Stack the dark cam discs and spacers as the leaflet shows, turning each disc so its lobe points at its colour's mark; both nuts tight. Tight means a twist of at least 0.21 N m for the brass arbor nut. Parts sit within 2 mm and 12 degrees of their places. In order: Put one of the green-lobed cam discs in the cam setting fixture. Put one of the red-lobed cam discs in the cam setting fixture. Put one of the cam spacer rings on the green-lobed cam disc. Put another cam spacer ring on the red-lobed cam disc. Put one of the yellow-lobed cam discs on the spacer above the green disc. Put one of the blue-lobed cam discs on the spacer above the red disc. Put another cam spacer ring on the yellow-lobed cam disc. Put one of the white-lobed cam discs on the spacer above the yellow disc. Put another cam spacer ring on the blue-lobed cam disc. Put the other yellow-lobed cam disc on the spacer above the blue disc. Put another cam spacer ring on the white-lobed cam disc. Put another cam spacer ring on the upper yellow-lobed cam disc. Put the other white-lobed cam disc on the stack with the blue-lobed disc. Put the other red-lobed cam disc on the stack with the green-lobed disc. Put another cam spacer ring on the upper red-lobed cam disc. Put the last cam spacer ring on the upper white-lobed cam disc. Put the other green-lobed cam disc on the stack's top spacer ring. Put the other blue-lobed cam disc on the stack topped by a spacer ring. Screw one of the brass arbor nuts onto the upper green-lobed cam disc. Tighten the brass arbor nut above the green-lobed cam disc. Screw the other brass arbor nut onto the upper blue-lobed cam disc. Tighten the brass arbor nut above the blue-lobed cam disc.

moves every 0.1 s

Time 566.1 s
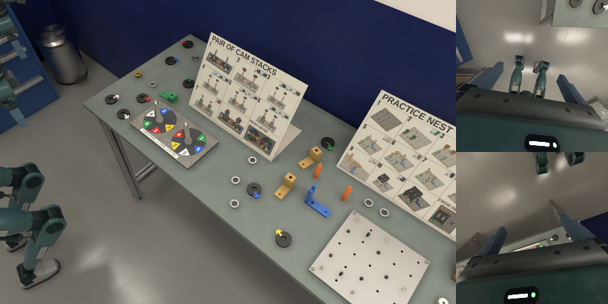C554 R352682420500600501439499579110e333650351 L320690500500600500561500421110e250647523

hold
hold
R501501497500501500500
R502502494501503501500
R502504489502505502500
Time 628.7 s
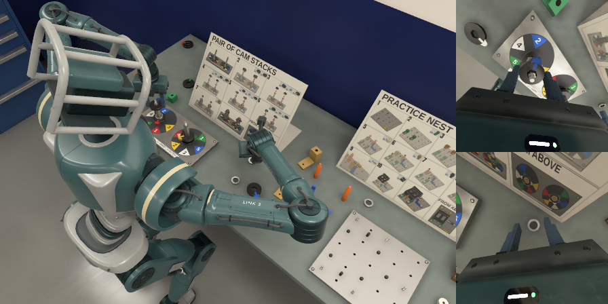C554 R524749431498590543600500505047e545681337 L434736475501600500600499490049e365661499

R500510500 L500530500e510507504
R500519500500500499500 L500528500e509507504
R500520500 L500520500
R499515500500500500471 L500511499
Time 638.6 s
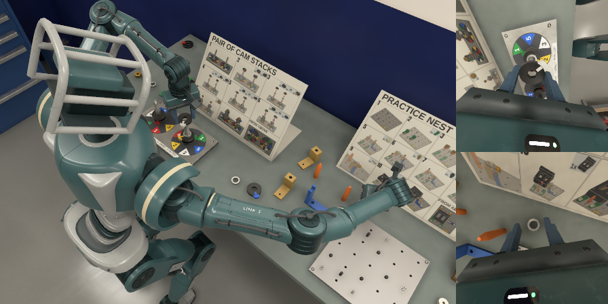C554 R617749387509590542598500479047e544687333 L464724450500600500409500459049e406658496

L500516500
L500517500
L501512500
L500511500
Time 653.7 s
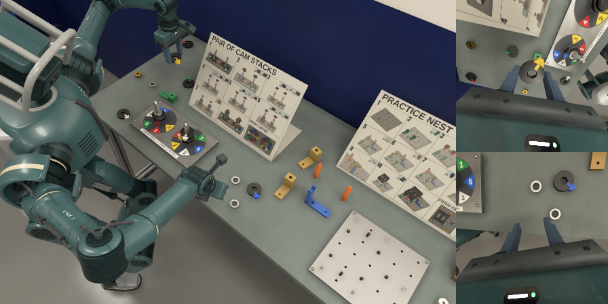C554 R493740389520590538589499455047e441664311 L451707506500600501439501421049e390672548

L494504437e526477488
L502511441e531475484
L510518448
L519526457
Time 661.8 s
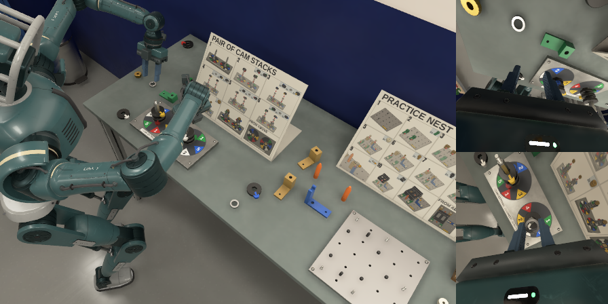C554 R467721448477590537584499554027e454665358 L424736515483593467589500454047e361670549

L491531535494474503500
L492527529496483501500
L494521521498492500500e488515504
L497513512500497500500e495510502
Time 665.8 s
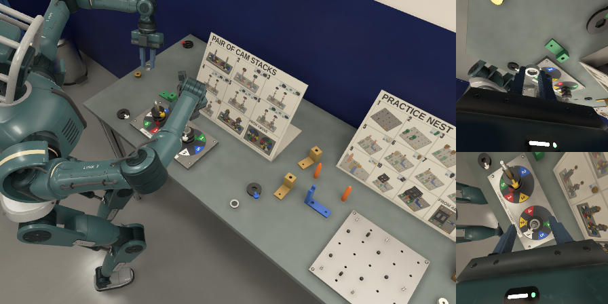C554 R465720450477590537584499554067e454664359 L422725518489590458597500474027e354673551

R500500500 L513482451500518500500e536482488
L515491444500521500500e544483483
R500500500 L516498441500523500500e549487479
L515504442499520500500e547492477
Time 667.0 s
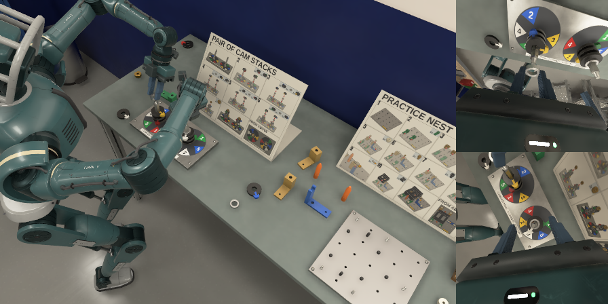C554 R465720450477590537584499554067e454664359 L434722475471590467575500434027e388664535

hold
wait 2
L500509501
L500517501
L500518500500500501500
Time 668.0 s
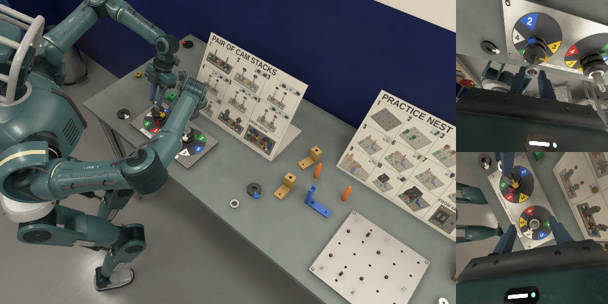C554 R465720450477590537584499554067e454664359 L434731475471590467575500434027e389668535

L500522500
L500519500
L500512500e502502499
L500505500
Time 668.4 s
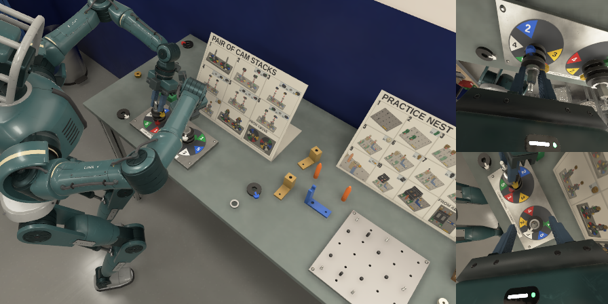C554 R465720450477590537584499554067e454664359 L434738475471590467575500434027e390672535

hold
L500501500
hold
L500501500500500500515
hold
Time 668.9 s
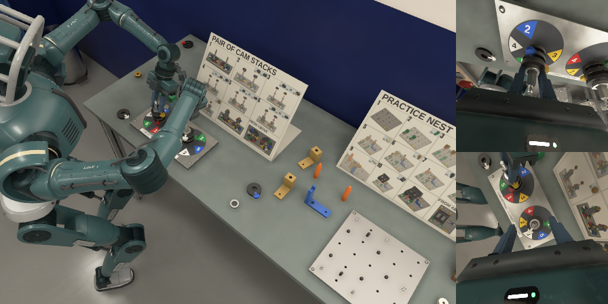C554 R465720450477590537584499554067e454664359 L434739475471590467575500434032e390671535

L500500500
hold
R500498500 L500498500
R498490501 L500489500
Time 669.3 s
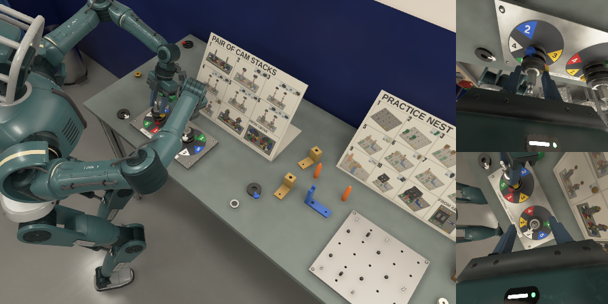C554 R465720450477590537584499554067e454664359 L434739475471590467575500434042e390671535

R495481503500499500500 L500479502500499500525
R487478507500498500500 L502471509500497500500
R478481512500496500500 L503470518500495500500
R465489519500492500500 L505474530500490500500
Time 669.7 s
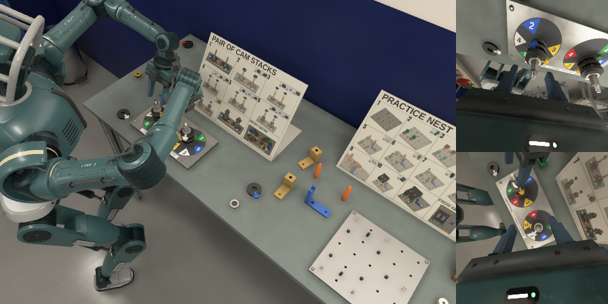C554 R460712452476590536582499557067e453661361 L435728479472590466578500437060e387668537

R454498525500488500500 L507481542500485500500e476494514
R447508529500484500500 L509490553500478500500e471499517
R446515529500481500500 L510496559500471500500e468503518
R446521529500479500500 L510503561500465500500e467508518
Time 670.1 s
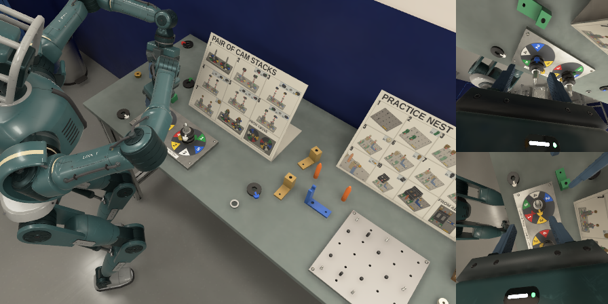C554 R439714464469590530568499573067e453660373 L438723500484590459593500463067e375667543

R447524528500477500500 L510506559500462500500e469507515
R448528527500477500500 L509509556501461500500
R450530527500478501500 L509509553501461500500
R452534526500480501500e488519548 L509510551501461500500
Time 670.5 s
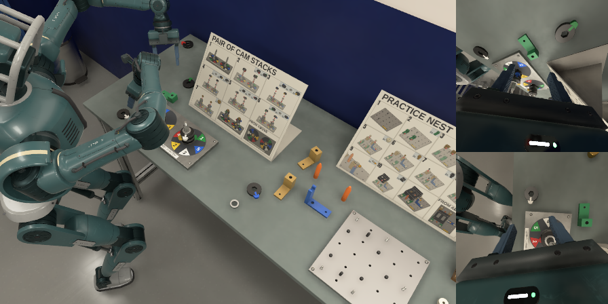C554 R418726476461590518541500591067e451666393 L442726523508590457598500518067e363671549

R455538524500483500500 L509511550500461500500
R460540521501487500500 L509512549500461500500
R466540518501491500500 L508514549501461500500
R477533512500495500500 L509514550501461500500
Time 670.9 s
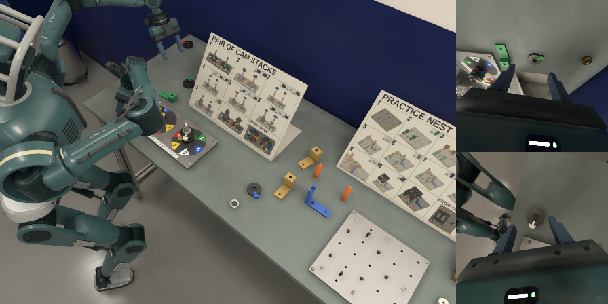C554 R401743485458590509521500598067e444676410 L445731544529590468573501568067e355674551

R486523507500498500500 L509515552501461500500
R495511503 L510517555501461500500
R498504501 L510518557500462500500
L510519558500466499500
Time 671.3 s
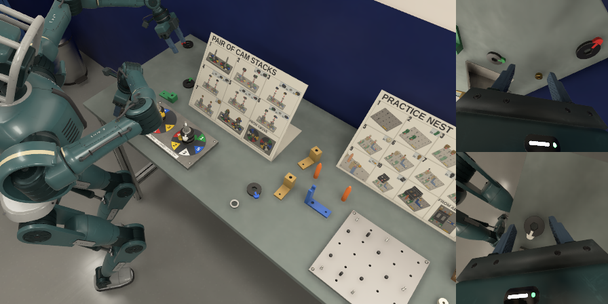C554 R397749487458590508520500598067e442680414 L449738567542590488525501597067e355676551

R500500500 L510521558501472500500
L510521555501479500500
L509520549501486500500
L507517537501492500500
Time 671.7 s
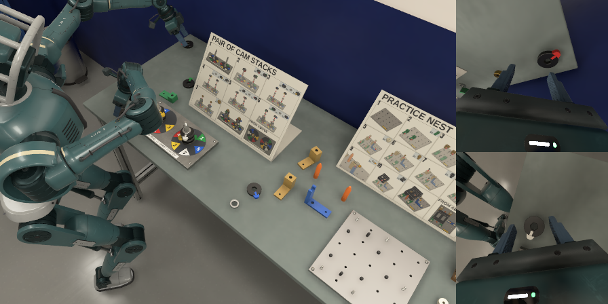C554 R397749487458590508520500598067e442680414 L452746590543590503493500600067e366681550

L505512524
L503506511
hold
L501500500
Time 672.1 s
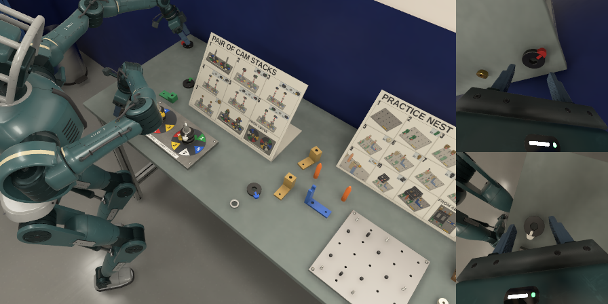C554 R397749487458590508520500598067e442680414 L453750597543590504490500600067e372686547

hold
hold
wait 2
R501510500
R503519500
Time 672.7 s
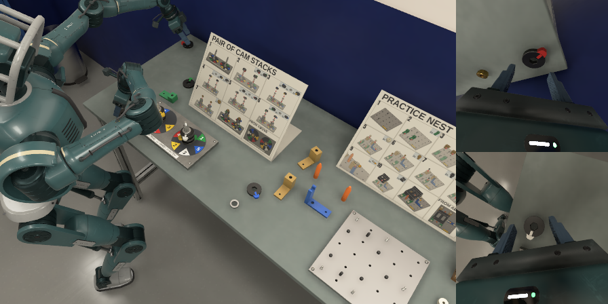C554 R397750487458590508520500598067e443680414 L453749597543590505490499600067e373686547

R502520500
R501514501500500500472
R500507501
hold
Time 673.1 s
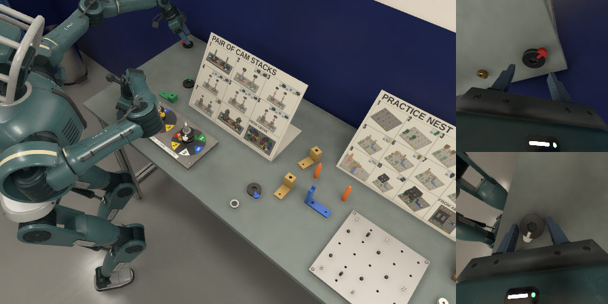C554 R398756487458590508520500598052e442684414 L453749597543590505490499600067e373686547

hold
hold
hold
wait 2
R500489500
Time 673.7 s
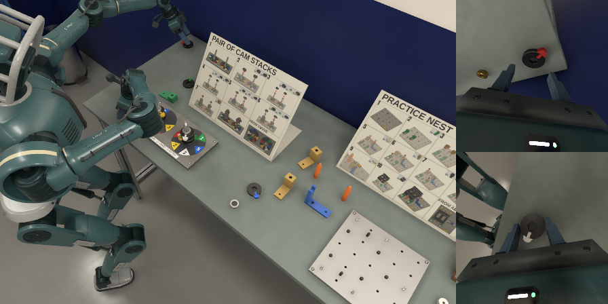C554 R398756487458590508520500598049e442684414 L453750597543590505490499600067e373686547

R501478500501501500500
R506470504501507500500
R513469507500515500500
R520471511500526500500e503472489
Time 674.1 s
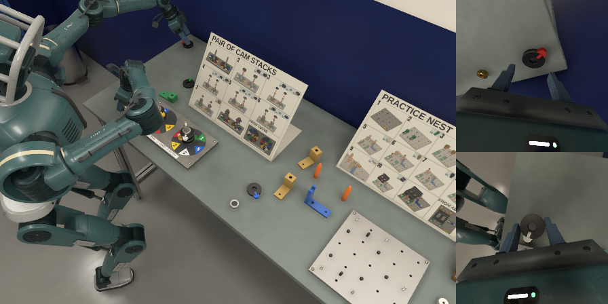C554 R402744489460590515534499594049e444678412 L453750597543590505490499600067e373686547

R523476512500535500500e502467486
R523481511500540500500
R521484509500541500500
R520486507500541500500
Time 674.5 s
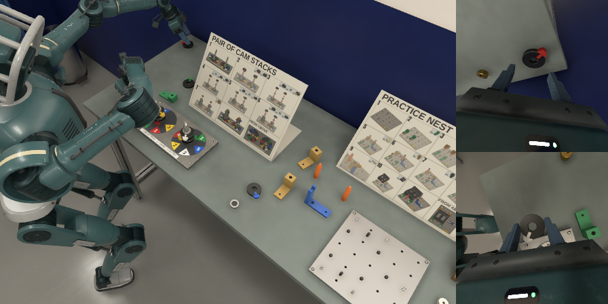C554 R411736494475590535580498560049e443663407 L453750597543590505490499600067e373686547

R519487506500541500500
R518488505500541500500e469453505
R518489504500541500500e459453510
R518488503500541500500e456460512
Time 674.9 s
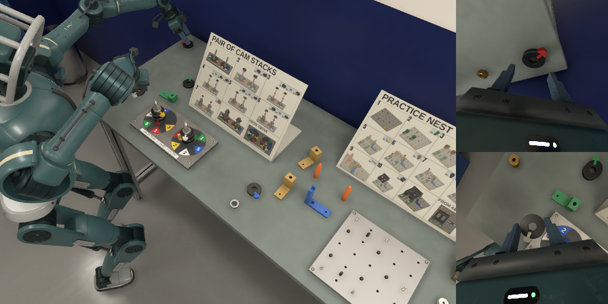C554 R419731496499589545600498506049e431645408 L453750597543590505490499600067e373686547

R517488502500541500500e463473510
R516487501500541500500e475485508
R517487499500541500500e485494507
R517486498500542500500e494500506
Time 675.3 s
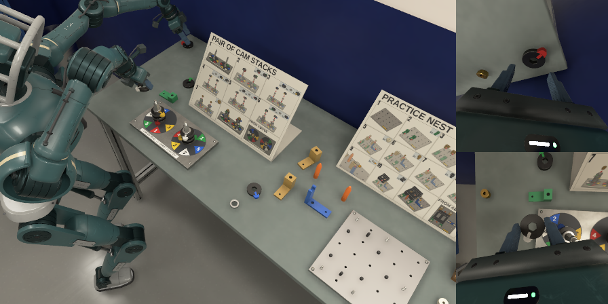C554 R425725496524589538586499449049e420637411 L453750597543590505490499600067e373686547

R516486496500542500500e502506506
R517486492501542500500e508511505
R517486489501541500500e510513505
R516488483500541500500e509513504
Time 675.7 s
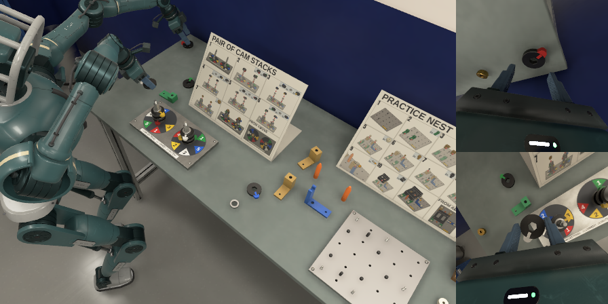C554 R432719492541589519543500410049e422641413 L453750597543590505490499600067e373686547

R515490478500541500500e504507503
R512496472500538500500
R509501468500532500500
R506506471500521500500
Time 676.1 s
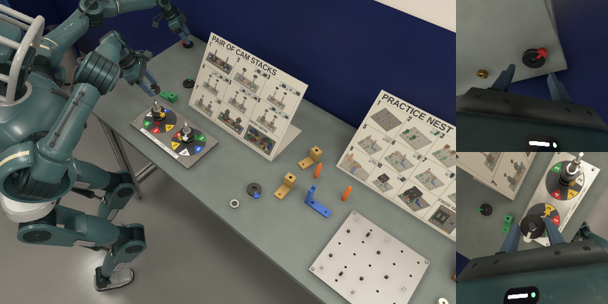C554 R437718480545589498494501400049e423641413 L453749597543590505490499600067e373686547

R503508478500511500500
R501506488
hold
R500500500
hold
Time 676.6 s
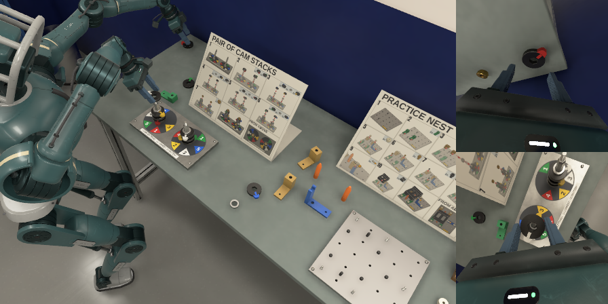C554 R437720476545589495488501401049e424640411 L453750597543590505490499600067e373686547

hold
R500500500500501500500
hold
hold
hold
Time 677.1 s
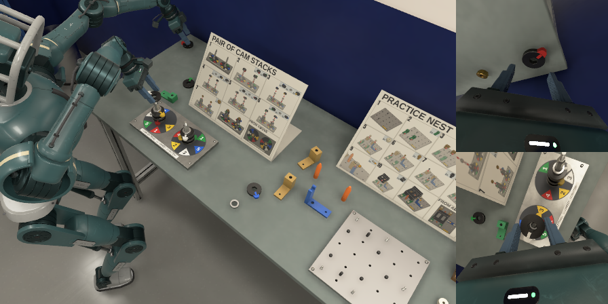C554 R437721476545589495487501401049e424640412 L453750597543590505490499600067e373686547

R500509500e506507502
R500518499e512515504
R500519499e512516504
R500513500e509513503 L500502500
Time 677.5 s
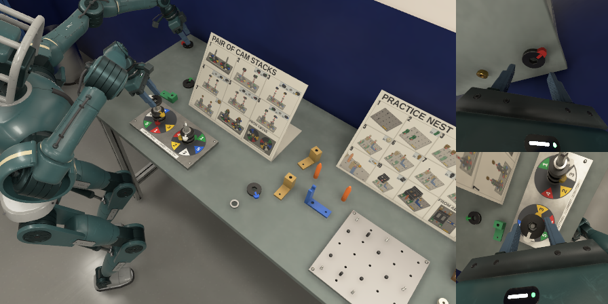C554 R437726476545589495487501401049e427645413 L453750597543590505490499600067e373686547

R500514500e510515503 L500509499
R500517500 L500518499500500499500
R499517501500500501500 L500519500
R499513501e505511503 L499514500500499499472
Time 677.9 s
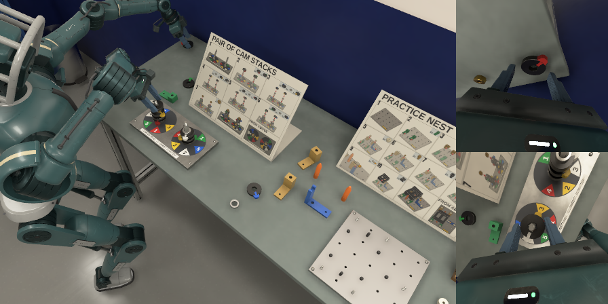C554 R438733476544589494487500401049e430650414 L453755597543590505490500600067e373689547

R499507501e505509501 L500506500500500500500
hold
L500500500
hold
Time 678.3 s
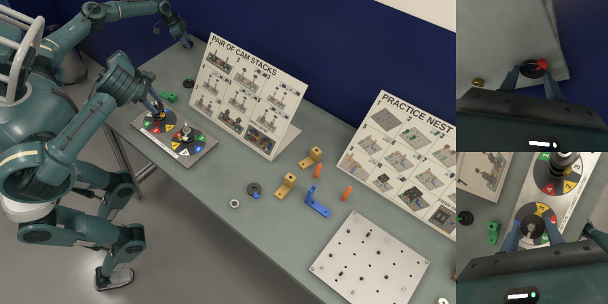C554 R438735475545589494486500401049e431652414 L453757596543590505491499600049e373690547

hold
hold
hold
R500500500500500500500
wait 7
R500500500500500500511
hold
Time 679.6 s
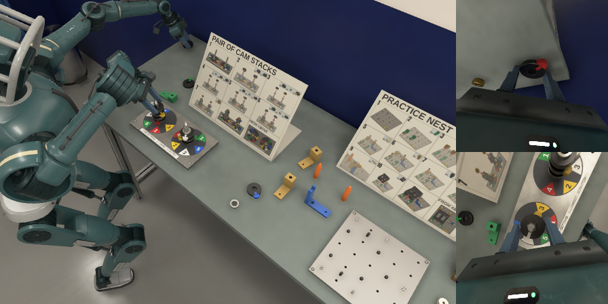C554 R438735475545589494486500401054e431652414 L453757597543590505490499600049e373690547

hold
hold
R500498500 L500498500
R500489500 L500487500
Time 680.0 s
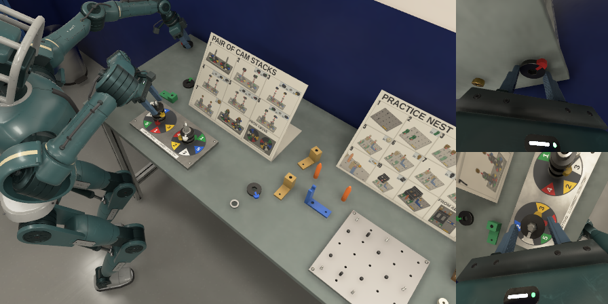C554 R438734476545589494487500401060e431652414 L453756597543590505490500600049e373689547

R501479499500501500487 L500475497500501500500
R505470493 L499468487500505499500
R511467486500502500500 L497470475500512500500
R519470476500504500500 L494477461500524500500
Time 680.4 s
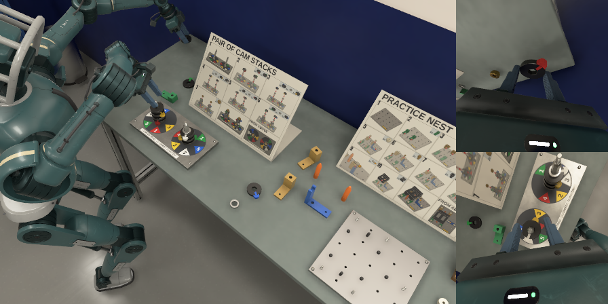C554 R440722472544589493484500401047e432647409 L452745590544590500502499600049e367683549

R526477467500506500500 L491484451499535500500
R533485458500509500500 L489492450499543500500e490497503
R537492453500512500500 L490496453499548500500e502498499
R539498451500514500500 L491499457500550500500
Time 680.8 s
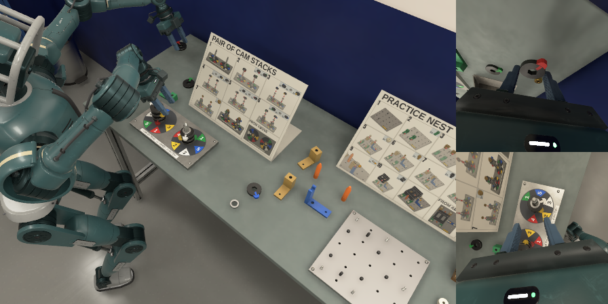C554 R454716454543590488470501405047e438642393 L448741570535590474560500580049e362681551

R540503450500515500500 L492500461500551500500
R539507451499516500500 L491502465499550500500
R539509451499518500500 L491502467499550500500
R538512451499518500500 L491502469500550500500e527500489
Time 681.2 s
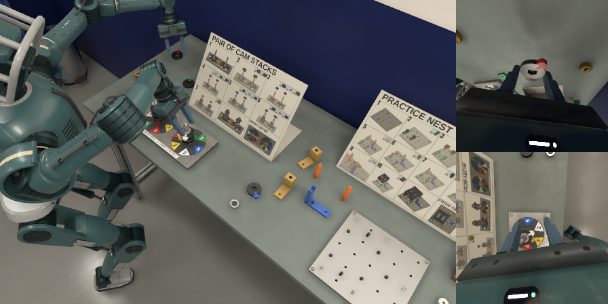C554 R471719433538590478448501414047e443643377 L445742555509590457598500520049e371683548

R538513451500518500500 L491501470500550500500e527498488
R538515452500517500500 L491499471500549500500e525499489
R538517454500517500500e512520471 L491500472500549500500e522498488
R537520455500516500500e514529469 L491499473500550500500e519495489
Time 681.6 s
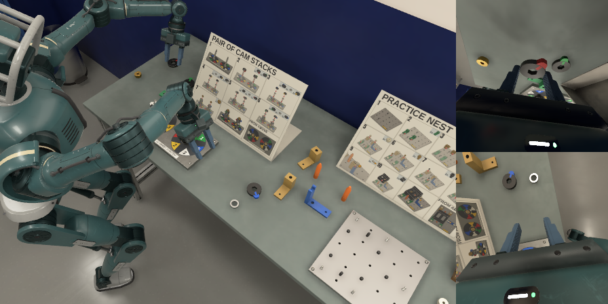C554 R487726413531590469429500430047e448648365 L441743543479590462587500450049e381683544

R536523454500514499500e513533469 L492498474500550500500e516494490
R535525455500512499500e511535471 L493495474500549500500e513492491
R534529457499510500500e508532476 L493495474500549500500e511491492
R531532461500508500500 L495492474500549500500e510489492
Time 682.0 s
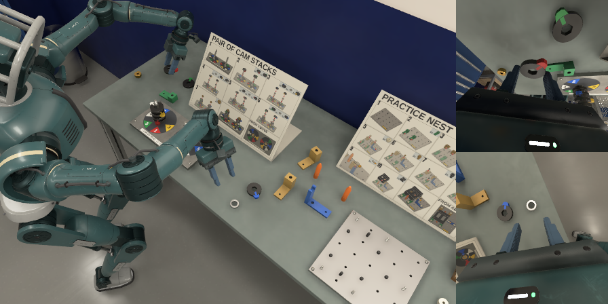C554 R501738394525590464418500443047e453663353 L438741532459590486532500405049e386679540

R525529468500505499500e504523487 L497492478500545501500e509490492
R514518482e503516492 L499494486500528500500
R505506495
hold
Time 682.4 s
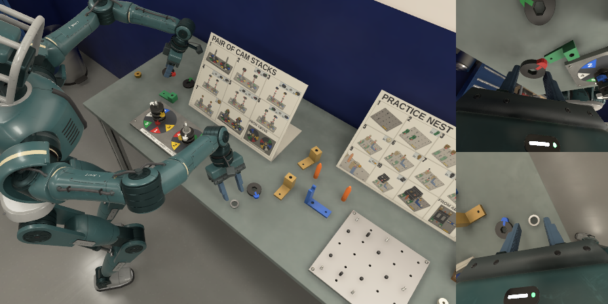C554 R506744387524590463416500445047e454669349 L438739527457590501499500400049e388676538

R500499501
hold
hold
R502504497 L501497494500512500500
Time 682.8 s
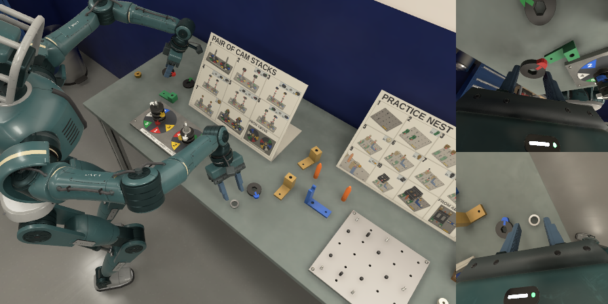C554 R506744387525590463416501445047e454669349 L438739527457590501498500400049e388676538

R506510493 L502493484500532500500
R506512492500501500500 L504489476501546500500
L505488475501549500500e509487490
R500501500500500500500 L506490476500549501500e506486491
